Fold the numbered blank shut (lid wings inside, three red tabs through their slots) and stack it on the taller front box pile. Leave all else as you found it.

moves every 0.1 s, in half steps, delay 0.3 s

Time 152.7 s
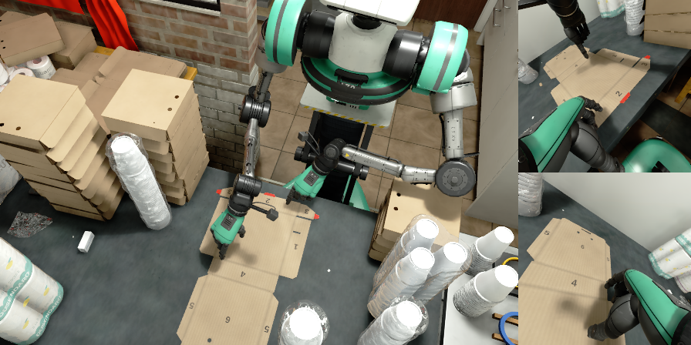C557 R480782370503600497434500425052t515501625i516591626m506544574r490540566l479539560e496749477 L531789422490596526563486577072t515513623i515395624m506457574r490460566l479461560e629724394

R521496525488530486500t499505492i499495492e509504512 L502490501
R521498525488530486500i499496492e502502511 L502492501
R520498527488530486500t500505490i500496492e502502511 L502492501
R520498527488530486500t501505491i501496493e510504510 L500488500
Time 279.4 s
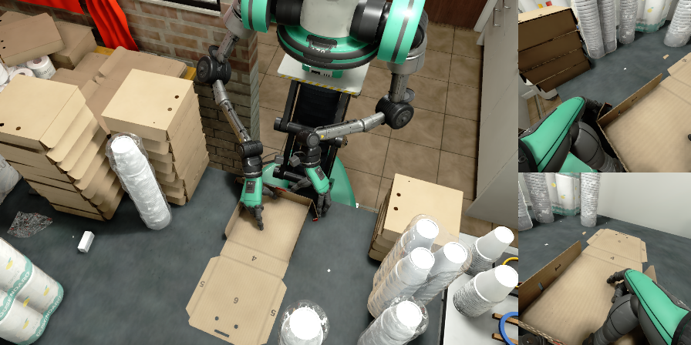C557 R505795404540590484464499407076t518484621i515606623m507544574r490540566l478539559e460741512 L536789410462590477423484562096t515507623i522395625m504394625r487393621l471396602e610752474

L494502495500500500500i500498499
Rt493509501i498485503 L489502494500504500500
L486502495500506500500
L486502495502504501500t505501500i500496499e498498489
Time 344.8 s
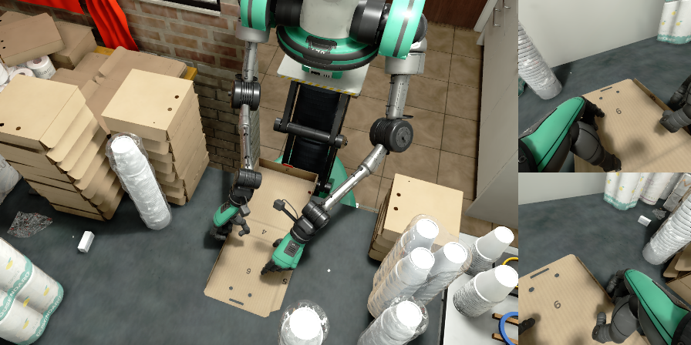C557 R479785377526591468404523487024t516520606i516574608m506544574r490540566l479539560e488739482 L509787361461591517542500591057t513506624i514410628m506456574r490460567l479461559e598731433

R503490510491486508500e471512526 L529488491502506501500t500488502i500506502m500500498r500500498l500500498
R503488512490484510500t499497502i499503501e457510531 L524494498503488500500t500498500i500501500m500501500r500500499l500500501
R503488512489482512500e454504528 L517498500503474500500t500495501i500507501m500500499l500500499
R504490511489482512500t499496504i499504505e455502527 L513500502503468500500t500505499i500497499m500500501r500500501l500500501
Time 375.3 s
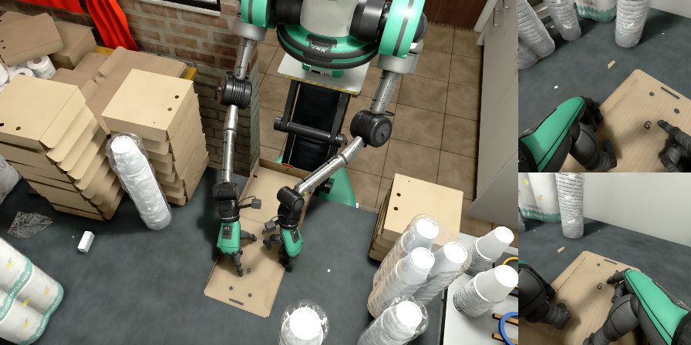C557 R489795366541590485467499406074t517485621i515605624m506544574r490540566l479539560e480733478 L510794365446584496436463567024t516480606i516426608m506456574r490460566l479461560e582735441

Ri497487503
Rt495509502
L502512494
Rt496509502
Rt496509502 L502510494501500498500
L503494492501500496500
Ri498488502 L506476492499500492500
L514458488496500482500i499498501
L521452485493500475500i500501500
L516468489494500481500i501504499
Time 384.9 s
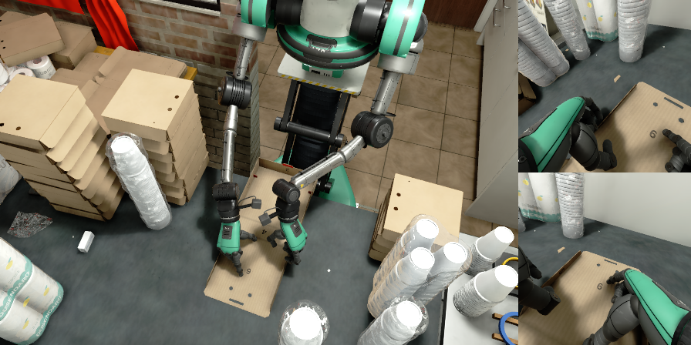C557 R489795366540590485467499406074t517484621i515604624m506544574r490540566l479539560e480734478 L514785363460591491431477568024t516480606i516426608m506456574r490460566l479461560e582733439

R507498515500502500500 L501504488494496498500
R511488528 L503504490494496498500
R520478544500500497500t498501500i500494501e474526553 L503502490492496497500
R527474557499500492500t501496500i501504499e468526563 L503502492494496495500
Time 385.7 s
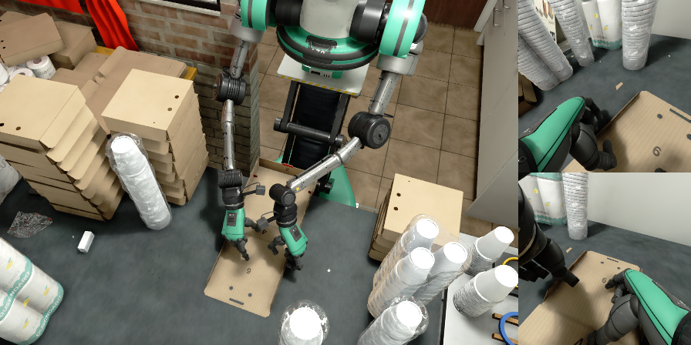C557 R495789378544588484466499406065t514490623i514597626m506544574r490540566l479539560e474742494 L515787358466592480426487565024t516480606i516426608m506456574r490460566l479461560e579731438

R550502594495498486500 L502504491492496497500
R548506590496498485500 L503504490492496497500e494490491
R541512580496500485500 L503504490494496495500e494488488
R534520565496500485500 L504504491494496495500e492488491
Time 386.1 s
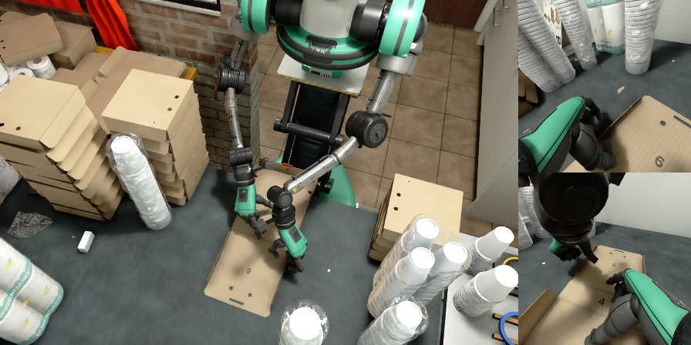C557 R505788398551584481466500406071t515488623i515605624m506544574r490540566l479539560e474748514 L516787356469592474423492564024t516480606i516426608m506456574r490460566l479461560e577730438

R527528547 L502504491494496498500e489488494
R519528531 L503504490494496498500e489488494
R511520518 Le492492497
L501502498498498499500
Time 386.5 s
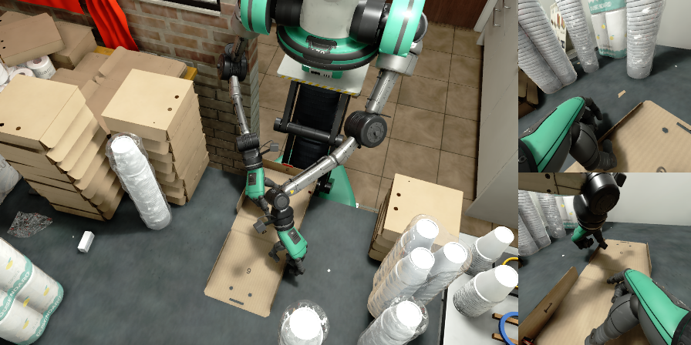C557 R512792412558579479466500406072t515488623i515606624m506544574r490540566l479539560e475749528 L517788353473591469421497562024t516480606i516426608m506456574r490460566l479461560e576727436

hold
hold
hold
hold
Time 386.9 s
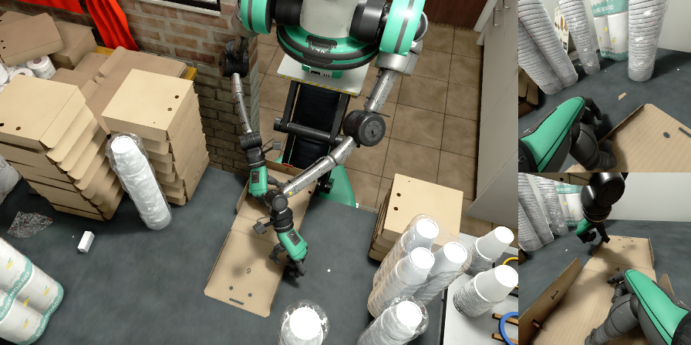C557 R514794414558579480466501406072t515488623i515606624m506544574r490540566l479539560e476749530 L517789352474591467420499560024t516480606i516426608m506456574r490460566l479461560e574726436

R501500498 L502498501
L504498505
hold
hold
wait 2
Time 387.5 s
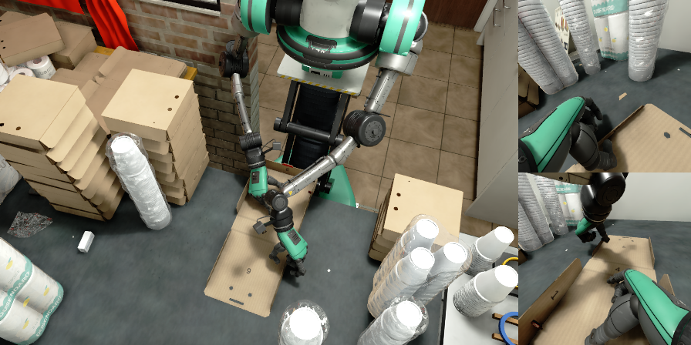C557 R514794414558579480466501406072t515488623i515606624m506544574r490540566l479539560e476749530 L518788353474591467420499560024t516480606i516426608m506456574r490460566l479461560e576727436

R500504500 L500498500
R500510500
R501514498
R500516500500500500500
R502518501
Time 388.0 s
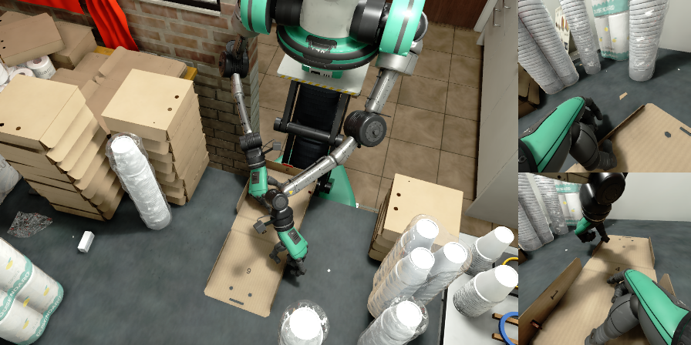C557 R514795414558579480466501406072t515487623i515606624m506544574r490540566l479539560e476749530 L518788353474591467420499560024t516480606i516426608m506456574r490460566l479461560e576727436

hold
R503518502
Rt497503501
Rt496504501i497501499
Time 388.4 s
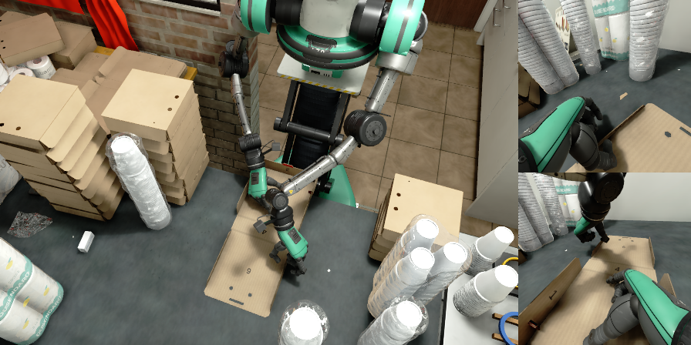C557 R514795413558578479466500406073t517486622i517605624m506544574r490540566l479539560e476749529 L518788353474591467420499560024t516480606i516426608m506456574r490460566l479461560e576727436

R503520502
Rt495504501
Rt495505501
Ri496502499
Rt494506502i496503499
Rt494507502 L500502497
Rt494507502 L498516499
Rt494507502i496502499 L496530499e486490495
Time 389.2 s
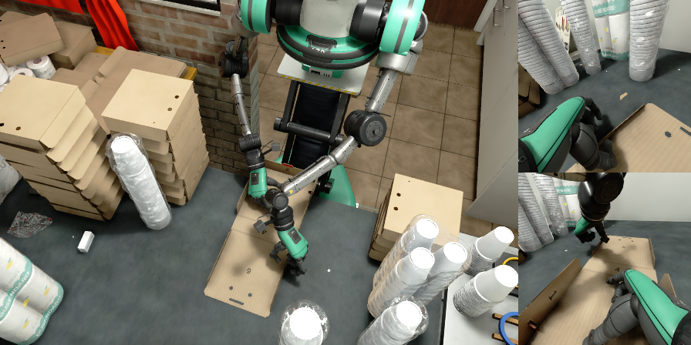C557 R514795413559578479466500406074t517485622i516605624m506544574r490540566l479539560e476749529 L518788353474591467420499560024t516480606i516426608m506456574r490460566l479461560e576727436

Rt493507502 L496538499e479484495
L498536496e474482498
Rt493507502 L498524496500500500500e480488500
R500520503i496501499
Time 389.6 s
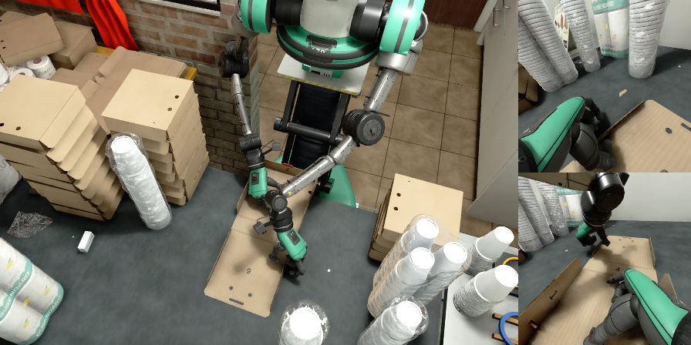C557 R514795413559578479466500406073t516486623i516606624m506544574r490540566l479539560e476749529 L517793354474591467420500560024t516480606i516426608m506456574r490460566l479461560e573725435

Rt493508502
hold
hold
Rt492508502
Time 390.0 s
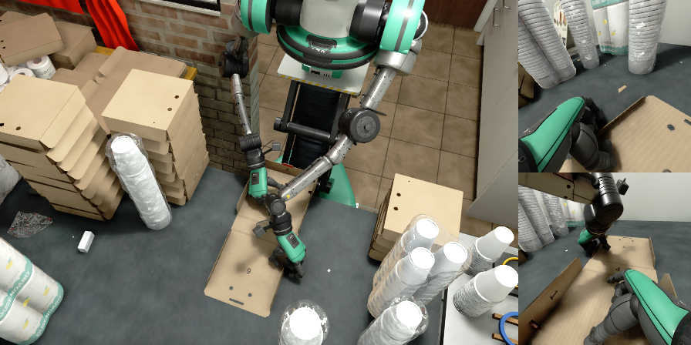C557 R514795413559578479466500406073t516487623i515606623m506544574r490540566l479539560e476749529 L517796353474591466420500560024t516480606i516426608m506456574r490460566l479461560e571723435

L500502497
Ri496500500 L498504496
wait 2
R500520503i497500500
Rt492509502
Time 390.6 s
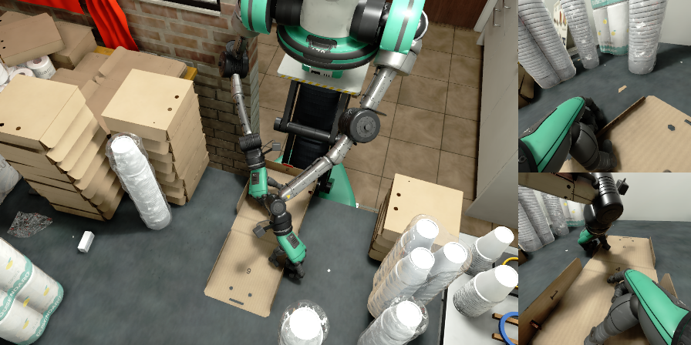C557 R514795413559578479467500406073t515487623i515606623m506544574r490540566l479539560e476749529 L517796353474591467420500560024t516480606i516426608m506456574r490460566l479461560e570723436

Lt501496500i501505500
Ri497499500
Rt493509502 Li501505500
Lt500497500i500505500
Rt493510502i497498500 Lt500498500i500505500
Lt500498500i500505500
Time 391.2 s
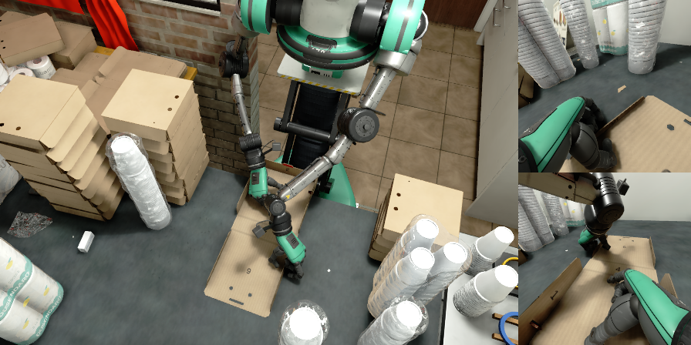C557 R514795413559578479466500406073t515487623i515607623m506544574r490540566l479539560e476749529 L517796353474591467420500560019t517477606i517430608m506456574r490460566l479461560e570723436

Lt501497500i501505500
Lt501497500i501505500
Ri497497501 Lt501496500i501505500
Lt500496500i500505500
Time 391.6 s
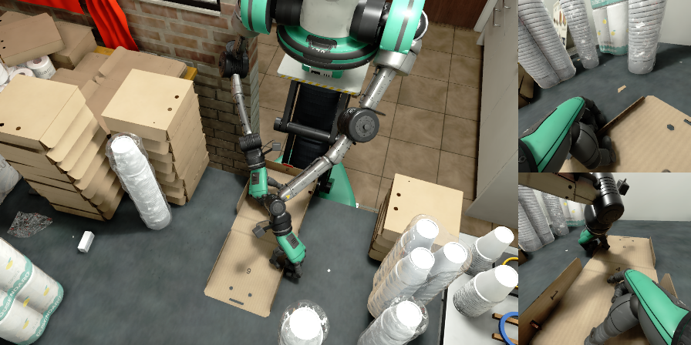C557 R514795413559578479466500406073t515487623i515607623m506544574r490540566l479539560e476749529 L517796353474591467420500560013t517474606i518436608m506456574r490460566l479461560e570723436

Lt500496500i500505500
Rt493511502i498497501 Lt500496500i500505500
Lt500496500i501505500
Lt500496500i501505500
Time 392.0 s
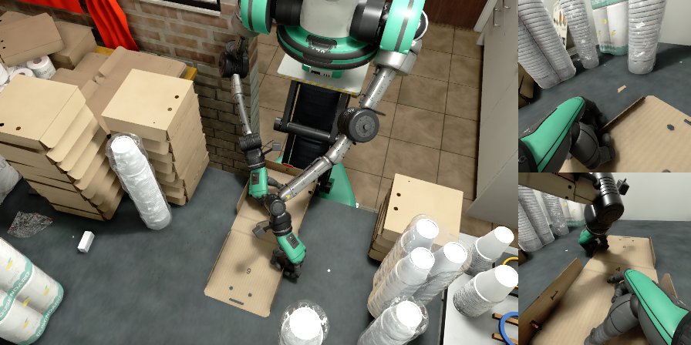C557 R514795413559578479467500406073t515487623i515607623m506544574r490540566l479539560e476749529 L517796353474591467420500560005t518469607i518442608m506456574r490460566l479461560e570723436

Ri498496501 Lt500496500i500500499
Rt492512502 Lt500497500
Lt500500499i500503498
R500520503 Lt500497497i501508497m500500498r500500498l500500498
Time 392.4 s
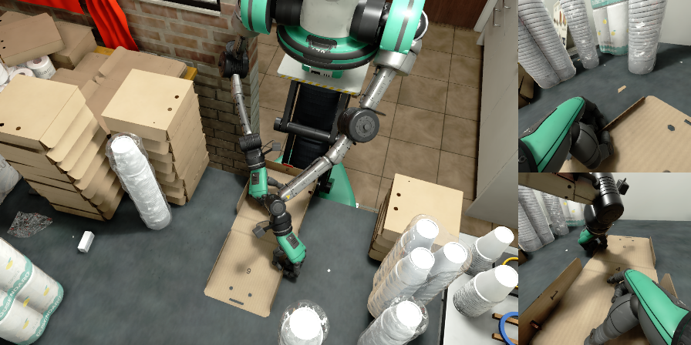C557 R514795413559578479466500406073t515487623i515606623m506544574r490540566l479539560e476749529 L517796353474591466420500560000t518465607i519446609m506456574r490460566l479461560e570723436

Lt501494495i502511495m500500497r500500497l501500497
Rt492513503i498495501 Lt501492495i502510494m500500497
Lt501491495i502510494m500500497r500500497l501499497
L496500499500500500500t500492496m500500497r500500497
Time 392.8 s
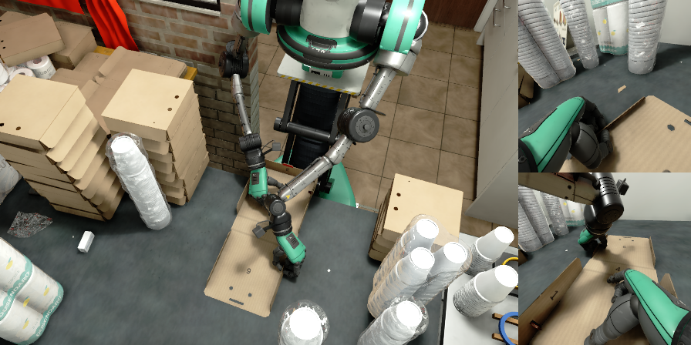C557 R514795413559578479466500406073t515487623i515607623m506544574r490540566l479539560e476749529 L517796353474591466420500560000t517464606i519447608m506456573r490460565l479461559e570723436

Lm500500497l500500498
Ri498493502 Lm500500497r500500497l500500498
Ri498492502
Ri498490503 Lm500500497r500499497l500499498
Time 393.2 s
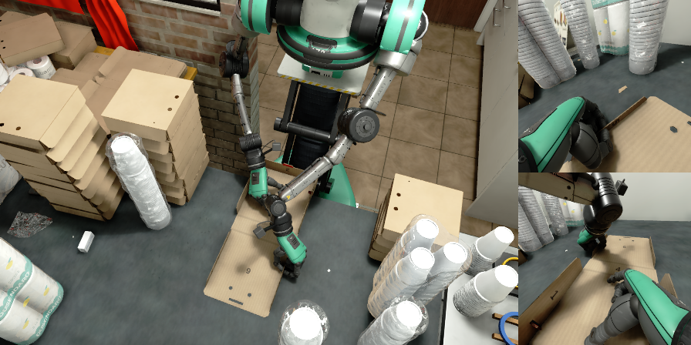C557 R514795413559578479466500406073t515487623i515607623m506544574r490540566l479539560e476749529 L517796353475591466420500560000t518462605i519447608m506456569r490460561l479460555e569723436

Rt492513503i498489503
Ri499488503 Lt501493497m500500497r500499498l500499498
Ri499487503
Ri499486503
Ri499486503 Li502511493m500499499r499499499l500499499
Rt492513502
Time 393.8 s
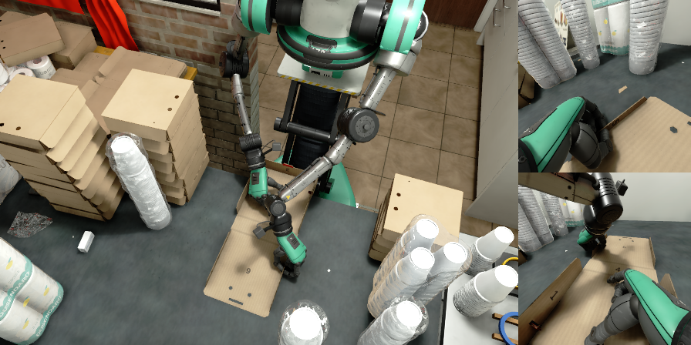C557 R514795413558578478466500406072t515487623i516605624m506544574r490540566l479539560e476749529 L517796353475591466420500560000t518462606i519447608m507456563r490459557l478459551e569723436

Ri498487503
hold
hold
R502520504
hold
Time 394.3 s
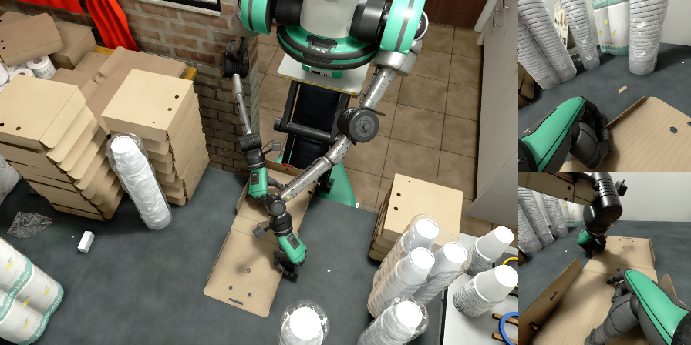C557 R514795413559578479466500406071t515487623i516603625m506544574r490540566l479539560e476749529 L517796353475591466420500560000t518462606i519448608m507455563r490458556l478458551e569723436

hold
Rt493514503
hold
hold
R501520506
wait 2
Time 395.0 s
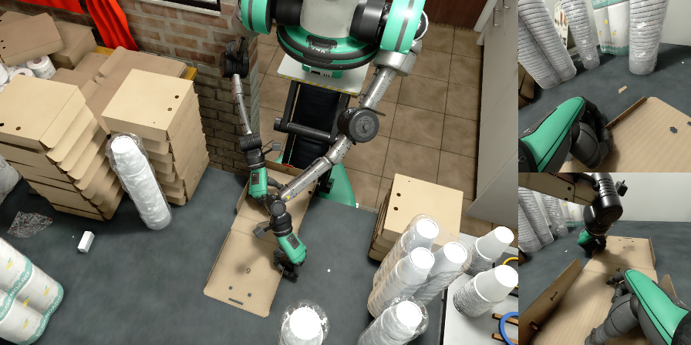C557 R514795413558578478466500406070t515488623i516602625m506544574r490540566l479539560e476749529 L517796353475591466420500560000t518462606i519448608m507455563r490458556l478458551e569723436

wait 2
Ri497489502
hold
Rt493512502
hold
Lt500494497r500499499
hold
Rt494512502
L496498502500500500500
Ri498489502 L496490502500498500500
L498482506499494502500
L498474509498490503500e522500487
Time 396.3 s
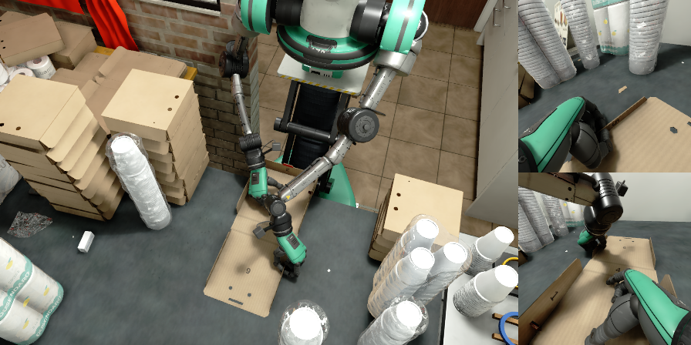C557 R514795413559578479466500406070t515488623i515602625m506544574r490540566l479539560e476749529 L517796353475591466420500560000t518462606i519448608m507455563r490457556l478458551e570723436

L502472514499490502500e525498483
L504470518499488502500e524502488
Rt493510502 L505470524496486502500
L507472528496486502500
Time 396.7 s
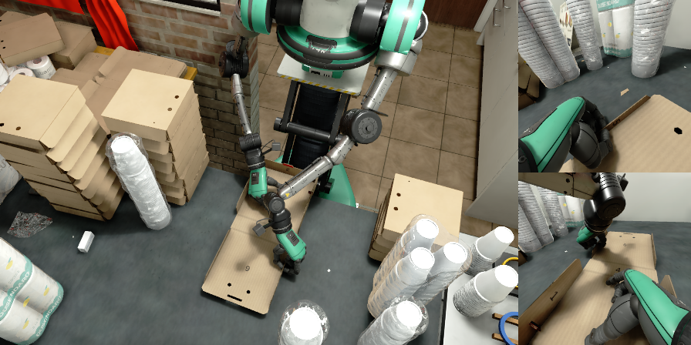C557 R514795413559578478466500406068t515489623i515601625m506544574r490540566l479539560e476749529 L517792354476590463417500555000t518463606i519449608m507455563r490457555l478458551e573723433

L506474532499486502500
L508478536499486502500
L510482540497486500500
L512486541496484502500
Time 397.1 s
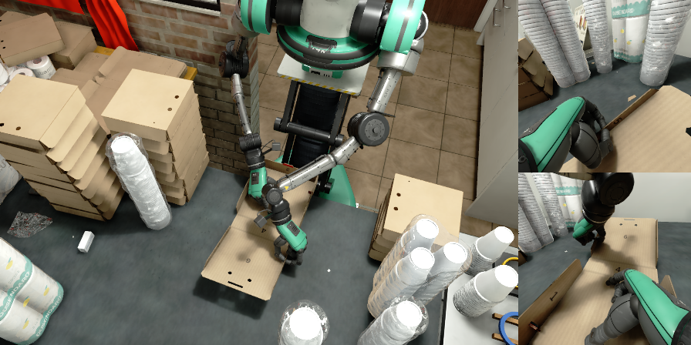C557 R514795413558578478466499406068t515489623i515601625m506544574r490540566l479539560e476749529 L519785358478588459412500547000t519463606i519449607m507455563r490457555l478458551e578725433

Rt493509502 L512492541496486502500
L512496541497492500500
L513492539497496500500
Rt493508501 L513478537
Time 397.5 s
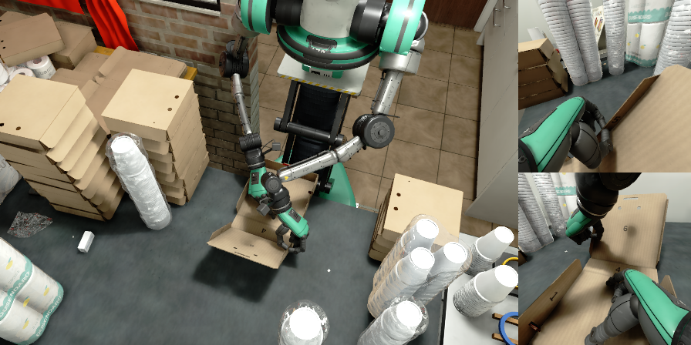C557 R514795413558578478466499406068t515489623i515601625m506544574r490540566l479539560e476749529 L522781366482587454407500537000t519463606i519449607m507455563r490457555l478458551e582728434

L512466534499500502500e531506495
Rt493507501 L511460533e528502493
L511462535e525504496
L513468539500500500500e522506501
